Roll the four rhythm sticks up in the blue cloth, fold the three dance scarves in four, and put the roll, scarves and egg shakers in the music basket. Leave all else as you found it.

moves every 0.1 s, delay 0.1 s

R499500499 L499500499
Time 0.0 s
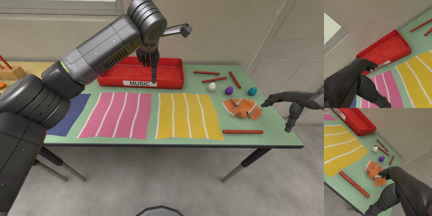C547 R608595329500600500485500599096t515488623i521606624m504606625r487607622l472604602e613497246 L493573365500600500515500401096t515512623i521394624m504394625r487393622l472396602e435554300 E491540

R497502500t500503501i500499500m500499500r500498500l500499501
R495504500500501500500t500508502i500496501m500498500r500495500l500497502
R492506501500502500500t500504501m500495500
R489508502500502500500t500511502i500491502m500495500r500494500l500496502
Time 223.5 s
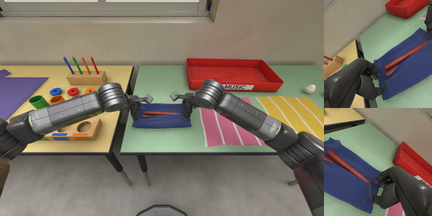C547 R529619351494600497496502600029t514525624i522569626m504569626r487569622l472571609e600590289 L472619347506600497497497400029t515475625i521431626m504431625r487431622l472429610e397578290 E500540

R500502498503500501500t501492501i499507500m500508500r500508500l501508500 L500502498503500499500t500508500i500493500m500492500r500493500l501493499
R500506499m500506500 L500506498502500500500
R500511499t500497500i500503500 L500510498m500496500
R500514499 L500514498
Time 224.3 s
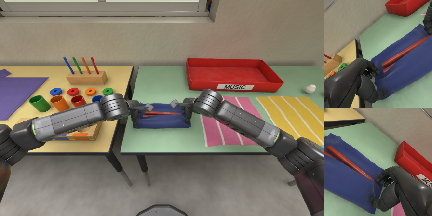C547 R529626351493600500496499600045t515517624i521577625m504577625r487578622l473580609e601594286 L472626346507600501498501400046t515484625i521423626m504423626r487423622l473421609e396581288 E500540

R500501499
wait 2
Rt500502500i500499500m500499500r500496500l500496500 Lt500498500i500501500m500502500r500501500l500501500
R500501500t500507500i500497500m500498500r500494500l500494500 L500500500
Rt500503500i500496500m500496500r500497500l500497500 Lt500498500i500502500m500501500r500505500l500504500
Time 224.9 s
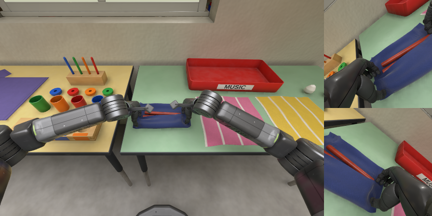C547 R529626351493600500496499600044t515517624i521577625m504577625r487576622l473578609e601594286 L472626346507600501498501400044t515483625i521424626m504424626r487423622l473421609e396582288 E500540

R500500500t500503500i500498500m500499500r500496500l500497500 L500501501t500494499i500504499m500501499r500507500l500507500
R500500500t500499500i500499500m500498500r500501500l500501500 Lt500498500i500502500m500502500r500502500l500502500
Rt500503500i500499500r500496500l500496500 Lt500497500i500503500r500504500l500504500
Rt500505500i500497500 L500500499t500501500i500499500r500498500l500498500
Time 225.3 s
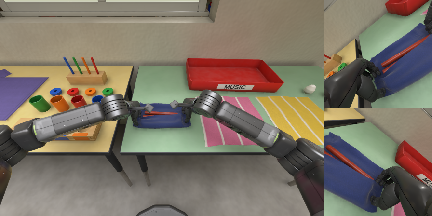C547 R529626351493600500496499600038t515521624i521574625m504574625r487573622l473575609e600594286 L472626347507600501498501400038t515479624i521427625m504425625r487428622l473426609e396582288 E500540

Rm500499500r500496500 Li500500499
Rt500505499i500497499m500498499r500497500l500497500 Lt500499500i500502500r500501500l500501500
R500500500t500504499i500497499m500497499r500497500l500497500 L500500500t500494499i500505499m500502499r500505500l500506500
Rt500502500i500498500m500498500 Lt500499500i500499500m500501500r500502500l500502500
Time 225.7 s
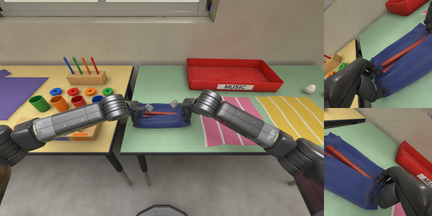C547 R529626351493600500496499600030t515526624i521570625m504572625r487568622l473570609e600594286 L472626347507600501498501400037t515479624i521428625m504426625r487428622l473426609e396582288 E500540

Rt500499500i500500501 Lt500495500i500501500m500503500r500503500l500503500
Rt500500501m500499500r500499500l500499500 Lt500500501i500500501r500499500l500499500
Rt500503500i500498500m500498500r500498500l500498500 Lt500499500i500501500m500501500r500502500l500502500
R500501500 L500500500t500496499i500503499m500502499r500503500l500503500e500496501
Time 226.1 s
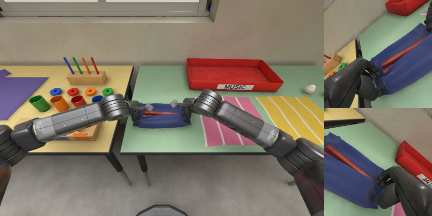C547 R529626351493600500496499600028t515527624i521569625m504570625r487566622l473568609e600594286 L472626347507600501498501400031t515476624i521430625m504429625r487431622l473429609e397582288 E500540

Rt500504499i500497499m500497500r500498500l500498500 Lt500499500i500501500m500501500r500502500l500501500
R500501500t500503499i500497500m500497500r500498500l500498500 L500500501t500496499i500502500m500501500r500503500l500503500
R500500500l500498500 Lt500496499i500502500
R500500500 Lm500501500
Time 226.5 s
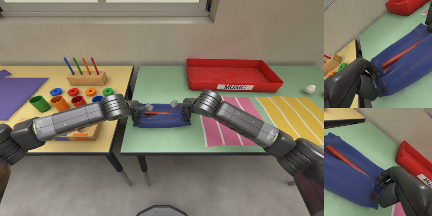C547 R529627352493600500496499600021t515531623i521566625m504567625r487564622l473566609e600594286 L472626348507600501498501400027t515473624i521431625m504430625r487434622l472432609e397581288 E500540

Rt500499500r500498500l500498500 Li500502500
Rt500501500i500499500m500499500 Lt500498500r500501500
Rt500502500 Lm500501500l500501500
R500500500m500499500 L500501500i500501500
Rt500502500i500498500m500499500r500499500l500499500 Lt500499500i500501500m500501500r500501500l500502500
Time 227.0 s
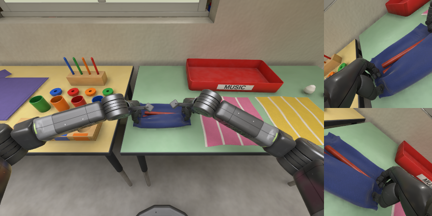C547 R529626352493600500496499600018t515532623i521565625m504566625r487562622l472564609e600594286 L472626348507600501498501400022t515469623i521434625m504431625r487436622l472433609e397581288 E500540

R500500500t500502500m500498500 Lt500499500i500502500m500501500
Rr500499500l500499500 L500500500t500498500m500501500r500502500
R500500500t500502500i500499500r500499500l500499500 Lm500502500
Ri500498500m500499500r500498500l500498500 L500500500l500501500
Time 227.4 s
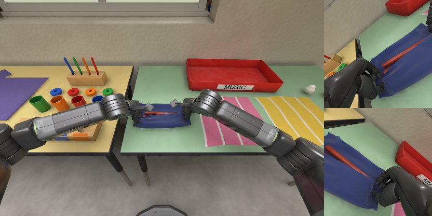C547 R529626352493600500496499600014t516534623i521563625m504564625r487561622l472563609e600594286 L472626348507600501498501400018t516468623i521436625m504433625r487437622l472435609e397581288 E500540

Rt500502500m500499500 Lt500499500i500501500r500501500
R500501500m500498500r500498500l500498500 Lt500499500m500501500r500501500l500502500
Rt500502500i500499500 Li500502500m500501500
Ri500498500m500498500r500498500l500498500 Lt500498500r500501500
R500500499 Lm500501500r500501500l500501500
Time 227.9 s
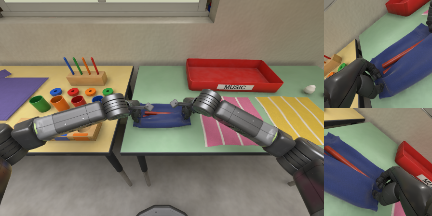C547 R529627352493600500496499600010t516537623i521561625m504562625r487558622l472560609e600594286 L472626348507600501498501400015t516466623i521437625m504435625r487439622l472437609e397581288 E500540

Lm500501500r500502500
Rt499500500m500499500r500499500l500499500 Lt500499500i500501500m500502500l500501500
Rt499499500r500499500l500499500 Lt500498500i500502500l500501500
Rt500504499i500498499m500498500 L500500500t500494498i500504499m500503499r500501500l500501500
R500500500t500505499i500497499r500499500 Lt500491497i500505498m500503499r500501500l500502500
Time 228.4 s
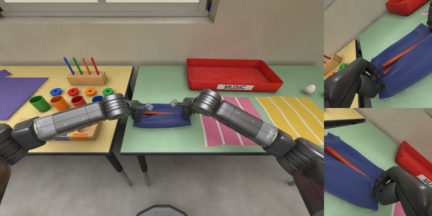C547 R529626352493600500496499600008t515537623i521559625m504561625r487556622l472558609e600594286 L472626348507600501498501400011t516464623i521439625m504437625r487441622l472439609e397581288 E500540

Rt501509497i500496498m500497499 Li500505498m500503499r500502500
R500500501t501508498i500496499r500499500l500499500 L500501500i500503499
Rm500498499
L500501500
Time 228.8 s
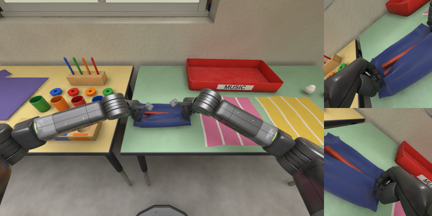C547 R529626353493600500496499600000t516543622i521556624m504558624r487555622l472558609e600594286 L472626349507600501498501400002t516458621i521442624m504439624r487443622l472440609e397581288 E500540

R500501500i500496499m500498500r500499500l500499500 L500500501m500501500
Rt500505498l500498500 Ll500501500
R500501500r500498500
R500500500i499495499m500499500 L500500500
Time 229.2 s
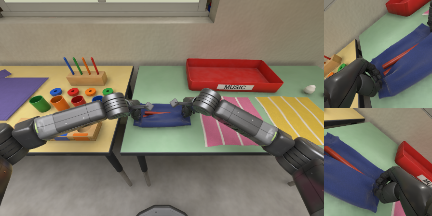C547 R529627353493600500496499600000t516544622i521556624m504556624r487554622l472556609e600594286 L472626349507600501498501400001t516458621i521442624m504440624r487443622l472441609e397581288 E500540

Lt500497500
hold
Rt501505498m500499500r500499500l501499500 Li500503500m500501500r500501500
Ri500495498 Lt501496499m500502500l500501500
Rt501506498 Li500504499r500502500
Li500505499m500502500l500502500
Lt500495499r500502500
hold
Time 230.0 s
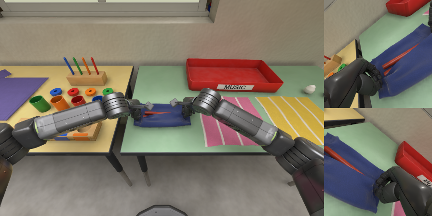C547 R529626353493600500496499600000t515544622i521556625m504555624r487552622l473554609e600594287 L472626349507600501498501400000t516457622i521443625m504441625r487445622l472443609e397581289 E500540

Lt500494498i499505498m500502499l500501500
L500501499i499506498m500503499r500501500l500501500
Lt500494498r500501500
Ll501501500
hold
L500502499r500501500
hold
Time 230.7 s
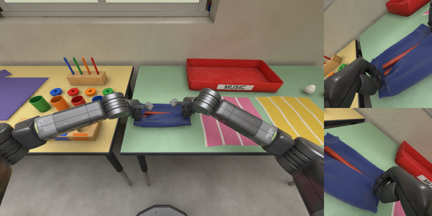C547 R529626353493600500496499600000t515544622i521556625m504555624r487552622l473554609e600594287 L472626349507600501498501400000t516457622i521442625m504443624r487447622l473445609e397581289 E500540

hold
Li500507498
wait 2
Lt500493498m500503500l500501500
R500499499 L500500499
R500497498 L500498499
R500494498499500499500 L500496499499500500500t500492497i499508497r500501500l500501500
